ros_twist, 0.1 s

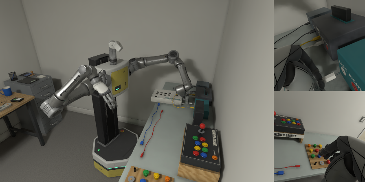R 381 -381 333, 18 18 -97, 94 -33 12, 104, tips 9 -10 133, 25 112 135, 7 113 135, -11 113 131. L 630 385 31, 31 10 -95, 30 -96 0, 0, tips 18 -43 123, 19 -60 124, 7 -47 71, -11 -46 63. Base. Camera 1080 -1024 904, -53 71 -47, 80 60 -1

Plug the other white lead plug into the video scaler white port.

right_twist: {linear: {x: 0.000, y: 0.000, z: 0.000}, angular: {x: 0.00, y: 0.00, z: 0.00}}
right_gripper: {position: 0.104}
right_thumb: {thumb_x: 0.000, thumb_y: 0.000, thumb_z: 0.000}
right_index: {index_x: 0.000, index_y: 0.000, index_z: 0.000}
right_middle: {middle_x: 0.000, middle_y: 0.000, middle_z: 0.000}
right_ring: {ring_x: 0.000, ring_y: 0.000, ring_z: 0.000}
left_twist: {linear: {x: 0.012, y: 0.003, z: 0.008}, angular: {x: 0.00, y: 0.04, z: -0.09}}
left_gripper: {position: 0.000}
left_thumb: {thumb_x: 0.000, thumb_y: 0.000, thumb_z: 0.000}
left_index: {index_x: 0.000, index_y: 0.000, index_z: 0.000}
left_middle: {middle_x: 0.000, middle_y: 0.000, middle_z: 0.000}
left_ring: {ring_x: 0.000, ring_y: 0.000, ring_z: 0.000}
cmd_vel: {linear: {x: 0.000, y: 0.000}, angular: {z: 0.00}}
